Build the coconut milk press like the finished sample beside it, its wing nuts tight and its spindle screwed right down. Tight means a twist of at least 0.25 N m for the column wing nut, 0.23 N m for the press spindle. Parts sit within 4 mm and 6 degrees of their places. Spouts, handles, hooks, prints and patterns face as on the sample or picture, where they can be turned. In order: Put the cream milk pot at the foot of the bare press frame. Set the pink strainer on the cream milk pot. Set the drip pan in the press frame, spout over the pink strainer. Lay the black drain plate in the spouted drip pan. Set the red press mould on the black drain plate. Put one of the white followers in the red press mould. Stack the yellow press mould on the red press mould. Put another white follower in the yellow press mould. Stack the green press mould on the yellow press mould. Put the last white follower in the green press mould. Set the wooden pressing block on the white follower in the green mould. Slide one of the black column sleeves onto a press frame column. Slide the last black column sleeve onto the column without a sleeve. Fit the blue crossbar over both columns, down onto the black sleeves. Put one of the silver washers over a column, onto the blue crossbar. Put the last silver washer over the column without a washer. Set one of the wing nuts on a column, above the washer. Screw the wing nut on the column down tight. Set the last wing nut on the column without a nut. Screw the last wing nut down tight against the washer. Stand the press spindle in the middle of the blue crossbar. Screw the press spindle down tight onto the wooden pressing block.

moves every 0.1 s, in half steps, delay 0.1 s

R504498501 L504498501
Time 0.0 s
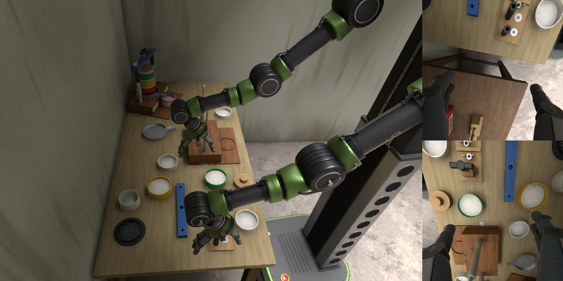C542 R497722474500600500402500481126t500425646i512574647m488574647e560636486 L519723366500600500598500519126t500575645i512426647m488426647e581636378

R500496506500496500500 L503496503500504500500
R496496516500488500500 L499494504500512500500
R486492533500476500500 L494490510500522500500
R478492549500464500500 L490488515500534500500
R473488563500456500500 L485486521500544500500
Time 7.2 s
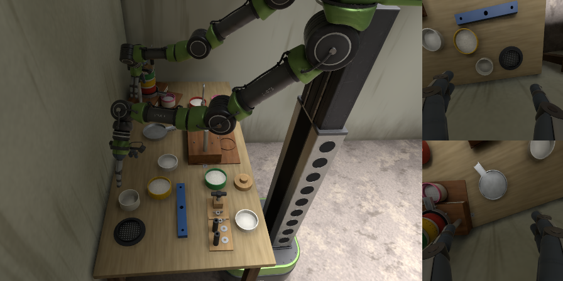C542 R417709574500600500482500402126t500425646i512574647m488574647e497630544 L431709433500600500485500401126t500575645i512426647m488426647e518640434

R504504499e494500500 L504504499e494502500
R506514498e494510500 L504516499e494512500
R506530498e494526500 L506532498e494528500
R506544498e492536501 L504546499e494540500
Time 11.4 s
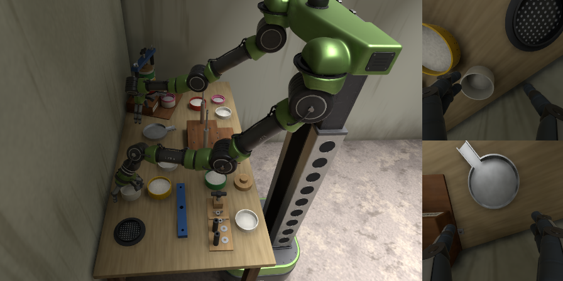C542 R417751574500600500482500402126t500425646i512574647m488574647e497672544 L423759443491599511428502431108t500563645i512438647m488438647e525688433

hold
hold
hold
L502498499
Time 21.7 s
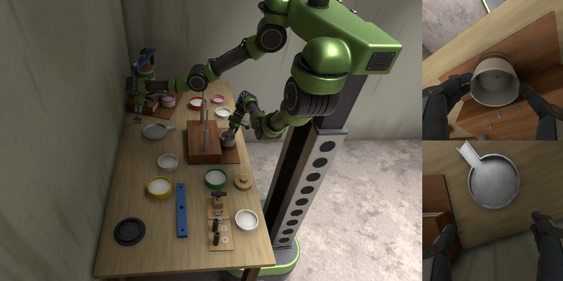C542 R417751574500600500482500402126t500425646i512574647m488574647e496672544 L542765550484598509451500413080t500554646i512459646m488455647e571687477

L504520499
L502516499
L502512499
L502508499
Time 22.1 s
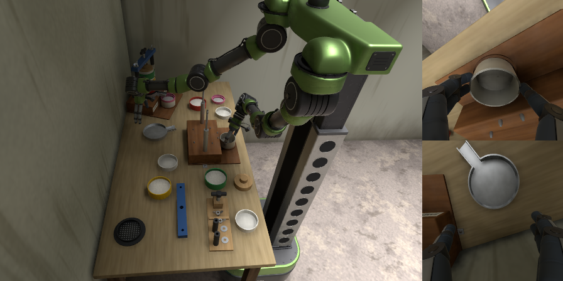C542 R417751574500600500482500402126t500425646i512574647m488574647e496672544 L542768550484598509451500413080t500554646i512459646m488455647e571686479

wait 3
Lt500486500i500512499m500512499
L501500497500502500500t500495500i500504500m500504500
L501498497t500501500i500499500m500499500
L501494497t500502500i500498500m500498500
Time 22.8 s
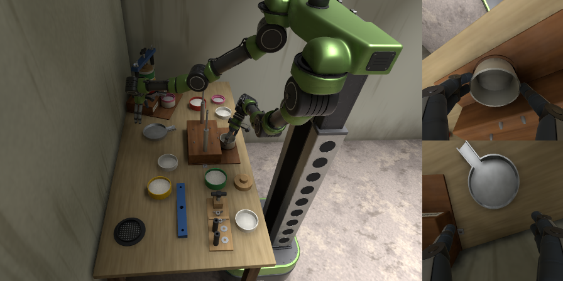C542 R417751574500600500482500402126t500425646i512574647m488574647e496672544 L542769550484598509451500413081t500555645i512459646m488455647e571686479

L501478497t500503500i500497500m500497500
L504460499t500504500i500496500m500496500
L506442500500512500500t500509500i500484500m500488500
L511434500502524499500t500505500
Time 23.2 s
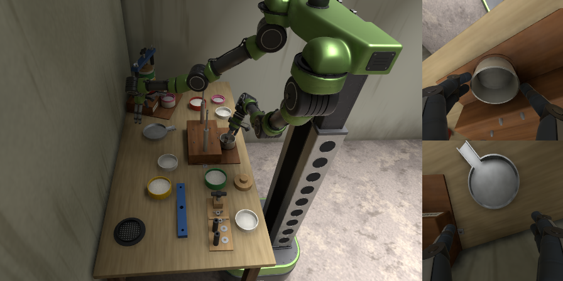C542 R417751574500600500482500402126t500425646i512574647m488574647e496672544 L542767550484598509450500413087t500558645i512456646m488451647e571687478

L513446501502538499500t500501500
L515462499504544499500t500497500
L511476490504548499500t500497500i500499500
L502478476502550499500
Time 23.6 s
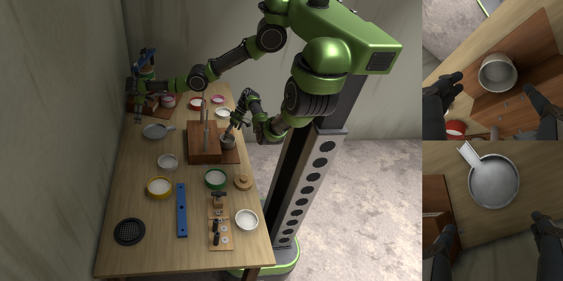C542 R417751574500600500482500402126t500425646i512574647m488574647e496672544 L544758551487598513437502423104t500562645i512441647m488441647e573691472

L484470444500544500500
L466460412497536499500
L450452388496524500500
L442448378494514500500
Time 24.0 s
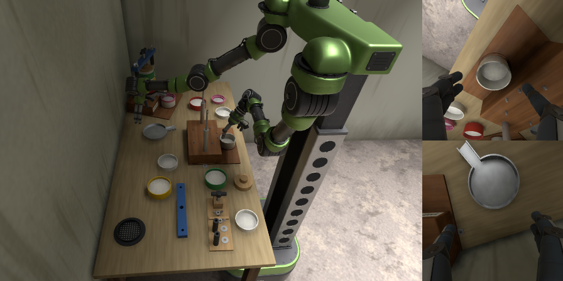C542 R417751574500600500482500402126t500425646i512574647m488574647e496672544 L542754544492598516419503441102t500560645i512441647m488441647e574697460

L437446376494506500500
L435446377491502499500
L432446380491498499500
R506496500 L427446384492498501500
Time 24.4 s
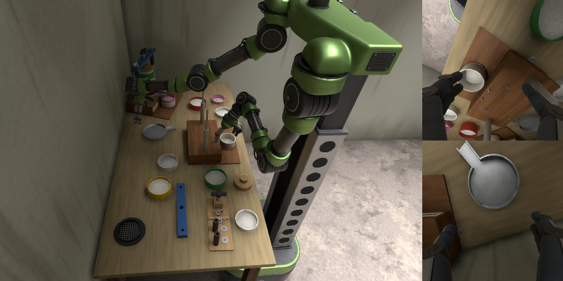C542 R417751574500600500482500402126t500425646i512574647m488574647e496672544 L532745525493599513416502446102t500560645i512441647m488441647e573702444

R520492501499494498500 L421444389492498501500
R539486503497488497500 L416444392492498501500
R572476504496478495500 L413442398492500503500
R599468502494472496500 L412442405492500503500
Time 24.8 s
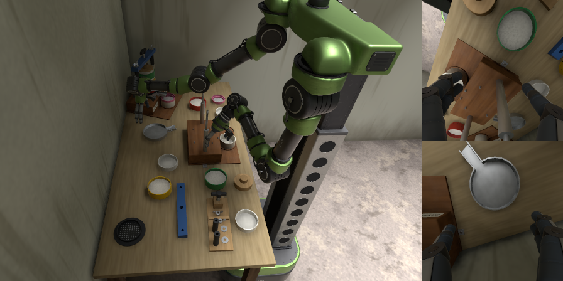C542 R419750574501600499485499401126t500425646i512574647m488574647e499675544 L520737507494599509416500445102t500560645i512441647m488441647e573704436

R621460498496466495500 L407442409493502505500
R631456490496462495500 L402440413
R634456481498462494500 L396438415495502504500
R633458468500462494500 L393438418495504504500
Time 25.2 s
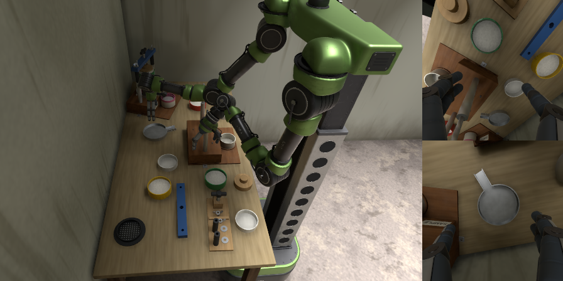C542 R435745574503600497502497400126t500425646i512574647m488574647e519691542 L505727492493600506416497446102t500560645i512441647m488441647e571704433

R632460458502464495500 L391436423496504506500
R628460449503466497500 L390434426496504506500
R629462444504468499500 L390430427498504505500
R629462444504470499500 L392426427497504503500
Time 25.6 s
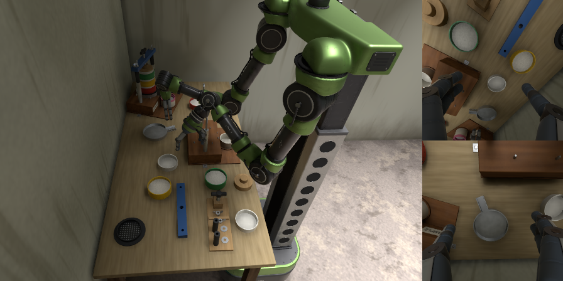C542 R456739568506600499522497402126t500425646i512574647m488574647e540701538 L487717480491600504415495448102t500560645i512441647m488441647e564703436

R629464446502474499500 L397422427
R628466449502476499500 L400418426496502501500
R631472450501478502500 L405412426497502499500
R631480450501480502500 L409408427
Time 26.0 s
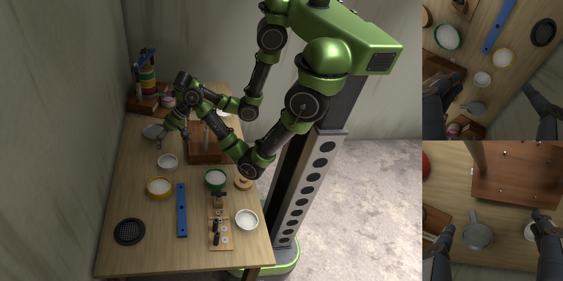C542 R476733560506600501537499407126t500425646i512574647m488574647e561705534 L470706468491600503414494450102t500560645i512441647m488441647e552700439

R633490449499486503500 L412404428497500499500
R631500445499492503500 L416400429497500497500
R628510442499496503500 L418396428
R627518439498498505500 L422394426498500494500
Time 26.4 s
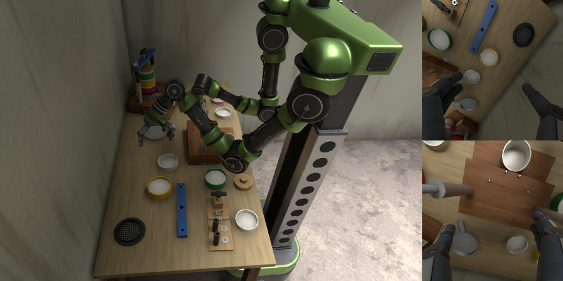C542 R497731552504600502545500411126t500425646i512574647m488574647e584703532 L455691457492600502414494450102t500560645i512441647m488441647e535693440

R622526438498500505500 L424392428498498494500
R620528437498502505500 L427390429498498494500
R600526448497504503500 L431388429498498494500
R579522460 L435390432500498494500
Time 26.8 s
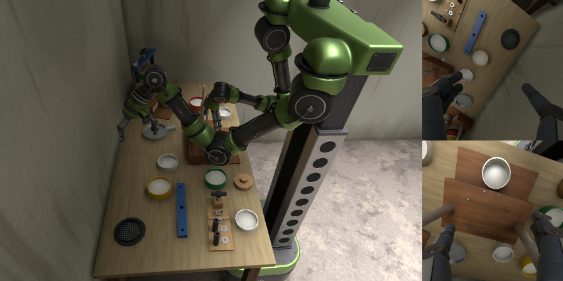C542 R516735542501600501545501411126t500425646i512574647m488574647e607696540 L442674445496600501414497450102t500560645i512441647m488441647e518681439

R549514476 L444404442500498494500
L457424454
L476452468499498496500
L489474483
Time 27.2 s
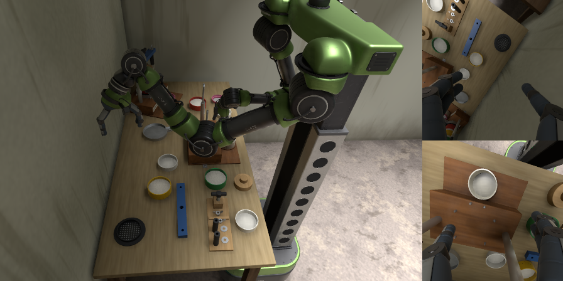C542 R526737537500600501544501410126t500425646i512574647m488574647e615691550 L433658436500600501414500449102t500560645i512441647m488441647e504667435

hold
hold
hold
hold
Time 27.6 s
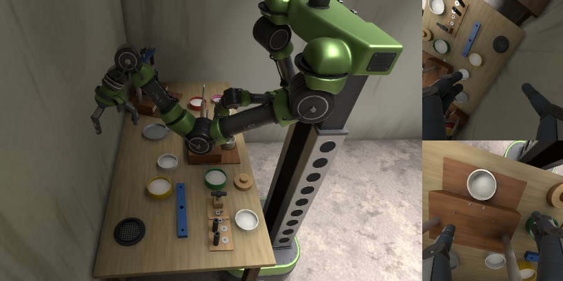C542 R527738537500600500544500410126t500425646i512574647m488574647e615690551 L431655434501600500414501448102t500560645i512441647m488441647e502664434

hold
hold
R500502500
L503500501
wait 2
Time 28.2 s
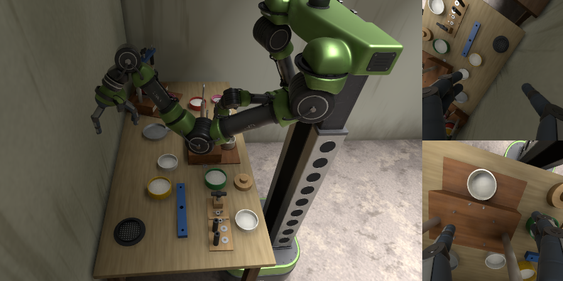C542 R526738537500600500544500410126t500425646i512574647m488574647e615690550 L431655434500600500414500448102t500560645i512441647m488441647e502664434

hold
hold
B500497500
B499491500
B497484500
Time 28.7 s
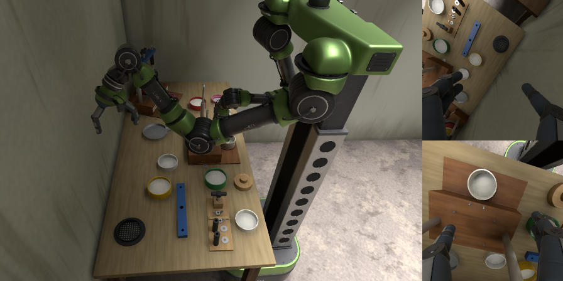C542 R526738537500600500544500410126t500425646i512574647m488574647e615691550 L431656434500600500414501448102t500560645i512441647m488441647e502664435

B496478500
B496471499
B495464499
L501498504 B494458499
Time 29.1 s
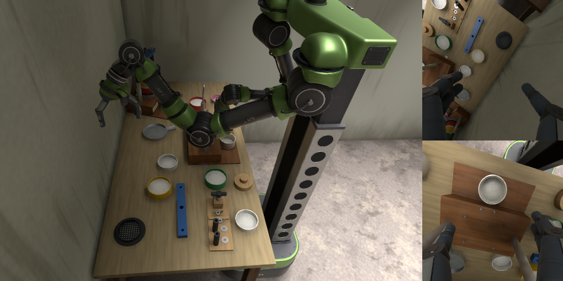C542 R527738548500600501544500410126t500425646i512574647m488574647e615690559 L432655445500600500414501448102t500560645i512441647m488441647e503664444

B493454500
R501500502 B492449500
B491444499
B491440499
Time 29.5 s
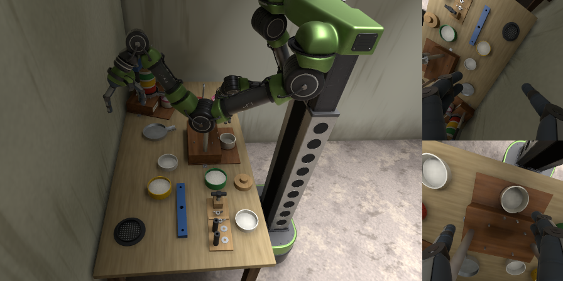C542 R528738568500600500544500410126t500425646i512574647m488574647e616691579 L432656466501600500414501448102t500560645i512441647m488441647e503664464

B491437499
B490435499
B490432499
B490431499
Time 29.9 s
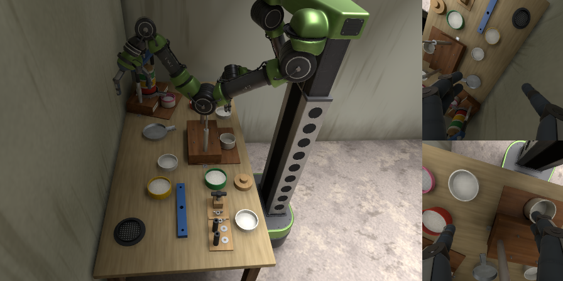C542 R529738596500600500543500410126t500425646i512574647m488574647e618691606 L434656494501600500414501449102t500560645i512441647m488441647e505664491

B490430499
B489430499
B489431499
B489432499
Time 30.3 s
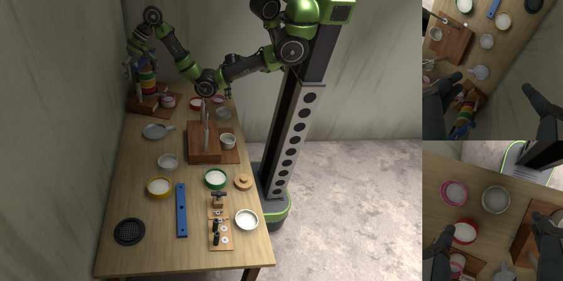C542 R531738627500600500543500410126t500425646i512574647m488574647e619691636 L435656525501600500414500449102t500560645i512441647m488441647e506664521

B490434499
B491437499
B491441499
B492444500
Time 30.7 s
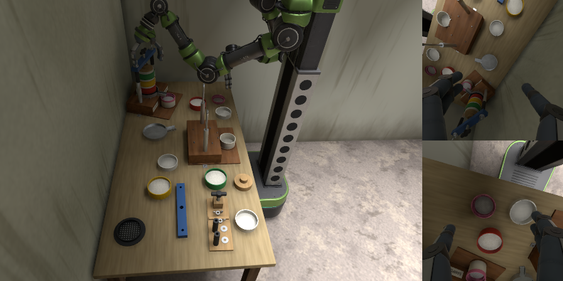C542 R533738655500600500543500410126t500425646i512574647m488574647e621691664 L437655554500600500414500449102t500560645i512441647m488441647e508664550

B492448500
B493453499
B494459499
B495465500
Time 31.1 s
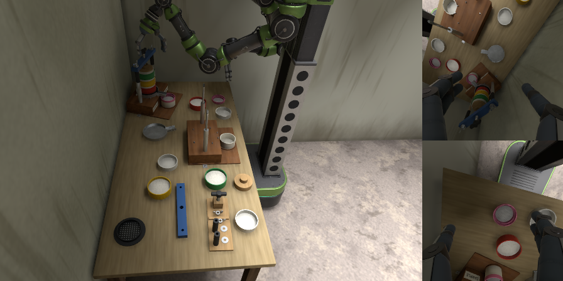C542 R534738677500600500543500410126t500425646i512574647m488574647e623691687 L438655576500600500414500449102t500560645i512441647m488441647e509664572

B496471500
B496477500
B497484500
B499491500
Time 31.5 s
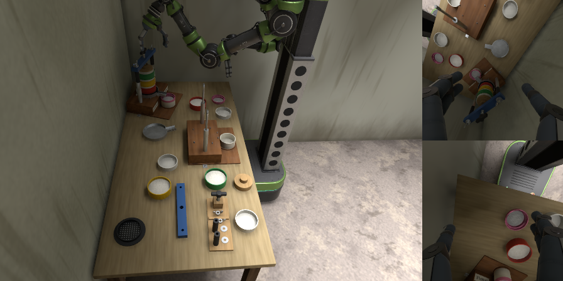C542 R535738689500600500543500410126t500425646i512574647m488574647e623691700 L438656587501600500414500449102t500560645i512441647m488441647e510664586

hold
hold
hold
hold
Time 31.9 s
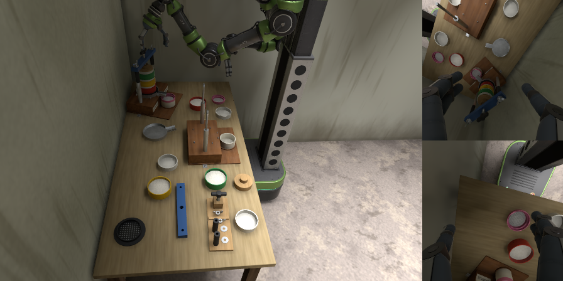C542 R535738690500600500543500410126t500425646i512574647m488574647e623691702 L438656588501600500414501449102t500560645i512441647m488441647e510664588

hold
hold
E513499
E540498
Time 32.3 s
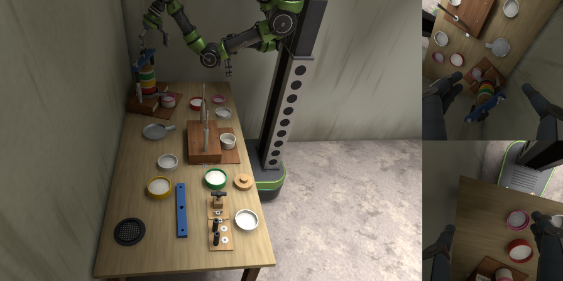C542 R535738690500600500543500410126t500425646i512574647m488574647e624691702 L439655589500600500414500449102t500560645i512441647m488441647e510664588

E576497
E607496
E626496
E629496
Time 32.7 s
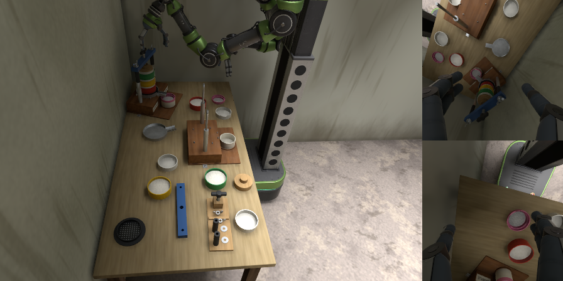C542 R535738690500600500543500410126t500425646i512574647m488574647e624691702 L438656588501600500414501449102t500560645i512441647m488441647e510664588

E615496
E585497
hold
hold
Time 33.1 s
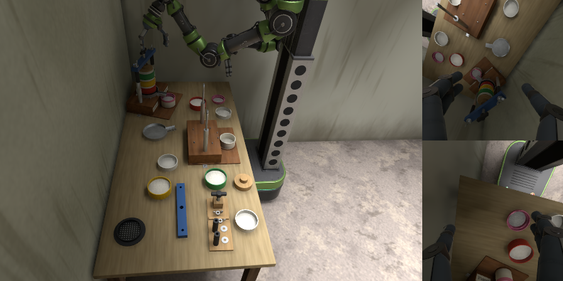C542 R535738690500600500543500410126t500425646i512574647m488574647e624691702 L439655588500600500414500449102t500560645i512441647m488441647e510664588

hold
hold
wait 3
R500502496500494500500t500506500i500495500m500495500
R499508488498486499500t500510500
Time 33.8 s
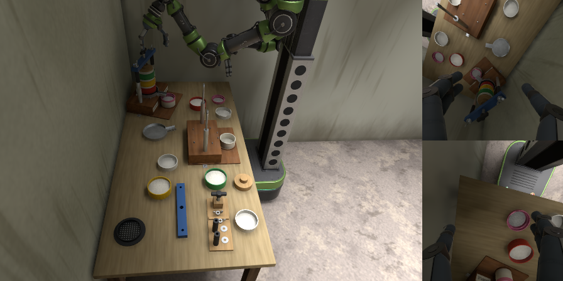C542 R535738690500600500543500410126t500425646i512574647m488574647e624691702 L439655588501600500414500449102t500560645i512441647m488441647e510664588

R498516481496474500500t500504500i500496500m500496500
R497522474496464500500t500504500i500496500m500496500
R496526469493456501500i500496500m500496500
R493528465493454501500t500500499i500501500m500501500
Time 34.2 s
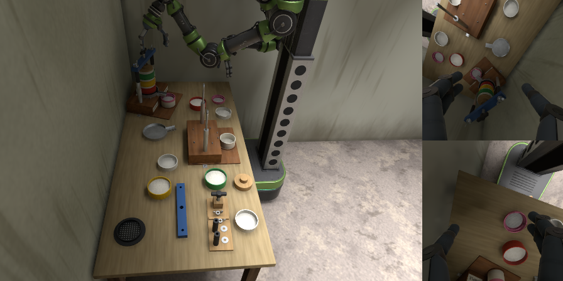C542 R534740687501600499553499415119t500432646i512568647m488568647e624690703 L438655588501600500414500449102t500560645i512441647m488441647e510664588

R494528463493452501500t500508501i500495501m500495501
R493530461493452501500t500501500i500498500m500498500
R493530461492452503500t500507502i500494501m500494501
R492532458492452503500t500497499i500500499m500500499
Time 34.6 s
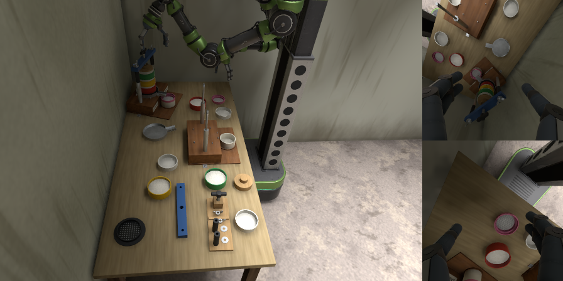C542 R533745682502600496573496432109t500438646i512564648m488564648e625689706 L439655588500600500414500449102t500560645i512441647m488441647e510664588

R493534461492452503500i500501499m500501499
R492534458492452503500
R492534458492452503500
R492534458491452504500
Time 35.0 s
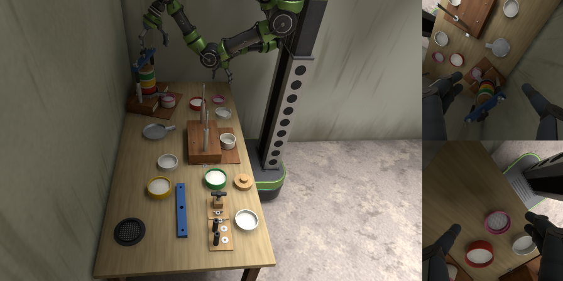C542 R532750675502600492589494454111t500435646i512563647m488563647e624689707 L439655588501600500414500449102t500560645i512441647m488441647e510664588

R492534458491452504500
R490536457491454504500
R491536455492454507500
R490538453492454507500
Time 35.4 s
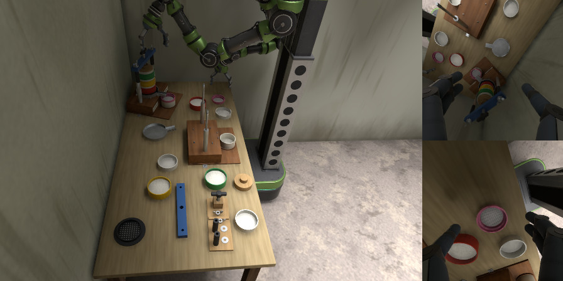C542 R530756669503599488598494479112t500435645i512564647m488564647e623690707 L439655588501600500414500449102t500560645i512441647m488441647e510664588

R490536453492452507500
R490536453492454507500
R493530461492462507500
R496524469493472505500
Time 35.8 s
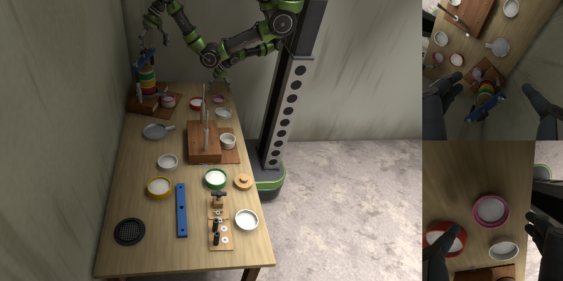C542 R528762661503599485600497505112t500435645i512564647m488564647e621691706 L439655588500600500414500449102t500560645i512441647m488441647e510664588

R498514481496482504500
hold
hold
R501500498
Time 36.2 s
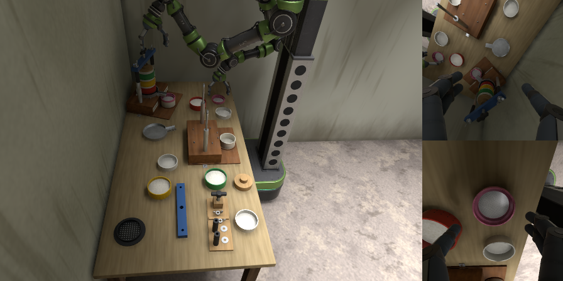C542 R527765657503599483598500518112t500435645i512564647m488564647e620692706 L439655588501600500414500449102t500560645i512441647m488441647e510664588

hold
hold
R504514509501500498500
R507532517
R509550518
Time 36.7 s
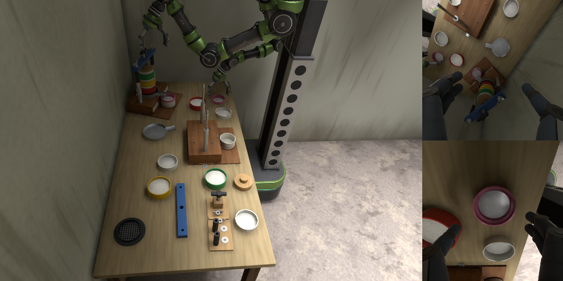C542 R527766657503598483598500519112t500435645i512564647m488564647e620692705 L439655588501600500414500449102t500560645i512441647m488441647e510664588

R507558513
R505552507
R503540504
hold
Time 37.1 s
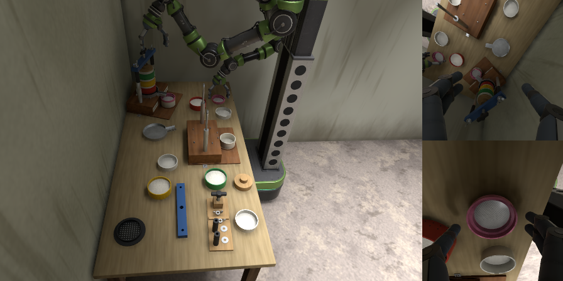C542 R528774660504598483598499519112t500435645i512564647m488564647e620693703 L439655588500600500414500449102t500560645i512441647m488441647e510664588

R500510500
hold
hold
hold
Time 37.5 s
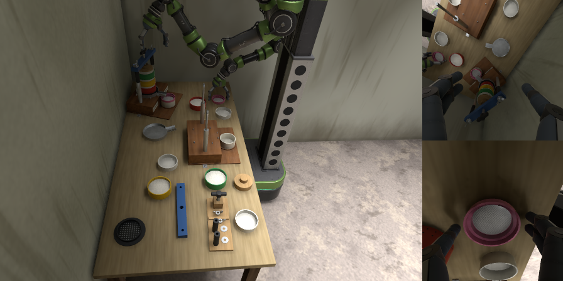C542 R528777660504598483598500519112t500435645i512564647m488564647e619693702 L439655588500600500414500449102t500560645i512441647m488441647e510664588

Rt500505500i500495500m500495500
hold
Rt500505500i500495500m500495500
Rt500505500i500495500m500495500
Rt500505500i500495500m500495500
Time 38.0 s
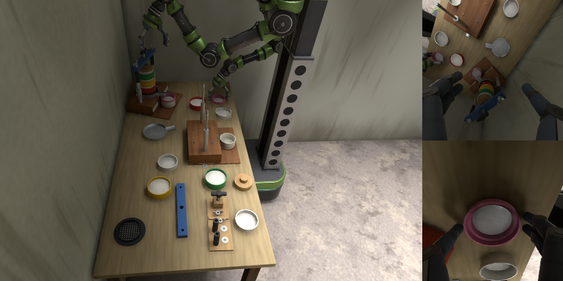C542 R528777660504599483598500519102t500440645i512559647m488559647e619693702 L439655588501600500414500449102t500560645i512441647m488441647e510664588

Rt500505500i500495500m500495500
Rt500505500i500495500m500495500
Rt500505500i500495500m500495500
Rt500505500i500495500m500495500
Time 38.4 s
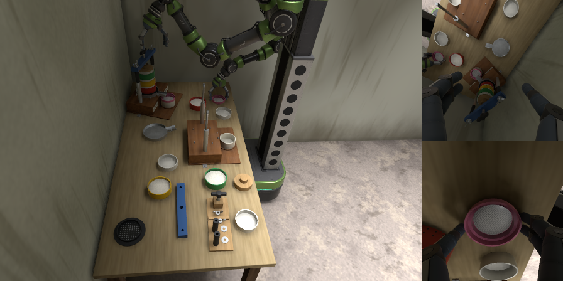C542 R528777660504599483598500519090t500446645i512552646m488553646e619693702 L439655588501600500414500449102t500560645i512441647m488441647e510664588

Rt500502500i500499500m500499500
Rt500508501i500494501m500494501
Rt500516500i500489500m500488500
Rt500520499i500485500m500484500
Ri500485500
R503488499t500520499i500483500m500483500
R501468498t500519499
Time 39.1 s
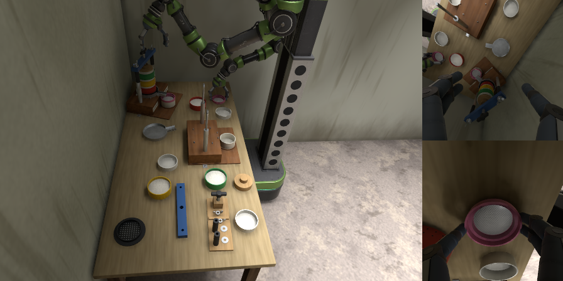C542 R528777660504599483598500519086t500449645i512551647m488552646e619693702 L439655588501600500414500449102t500560645i512441647m488441647e510664588

R491444482500502500500
R474424458500504500500
R457416429501506503500
R445420405503510504500
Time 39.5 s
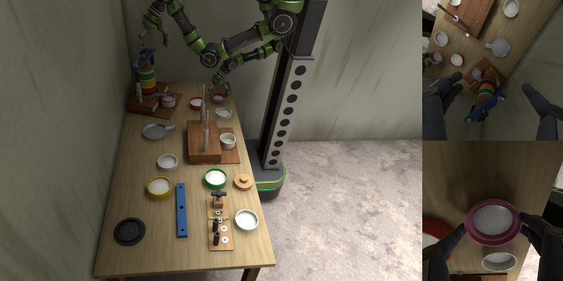C542 R527770658504599483598500518086t500449645i512551647m488552646e619693704 L439655588500600500414500449102t500560645i512441647m488441647e510664588

R445430387503514504500
R455440375503518504500
R476450365501524503500
R497458358501528503500
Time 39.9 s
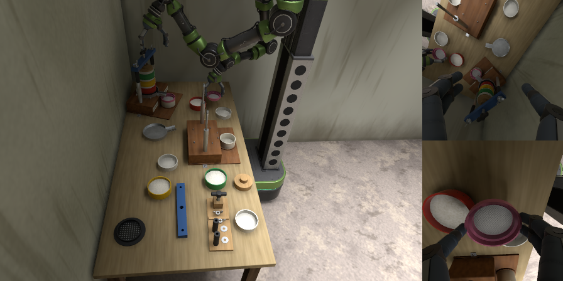C542 R518759642501599484599501512086t500449645i512551647m488552646e602699706 L438656589501600500414500449102t500560645i512441647m488441647e510664588

R516462356499532502500
R530466356499536502500
R540468357500538500500
R544468359500540500500
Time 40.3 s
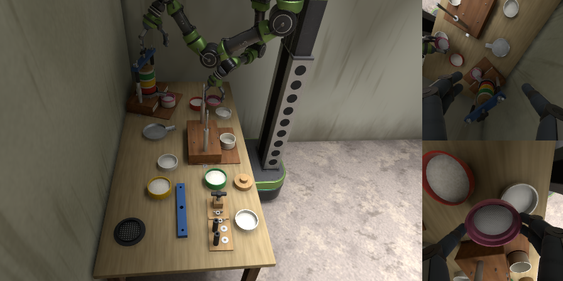C542 R518753619497599485600502495086t500449645i512551647m488552646e585704699 L439655588500600500414500449102t500560645i512441647m488441647e510664588

R550468360500542500500
R552468360498544499500
R552476360498544499500
R549486361498546499500
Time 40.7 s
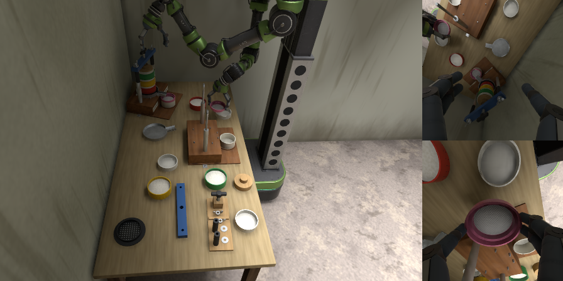C542 R525748597493599486596503473086t500449645i512551647m488552646e575705680 L438656588501600500414501449102t500560645i512441647m488441647e510664588

R544500359498548499500
R539510359496550498500
R535522359496550498500
R530530360496550498500
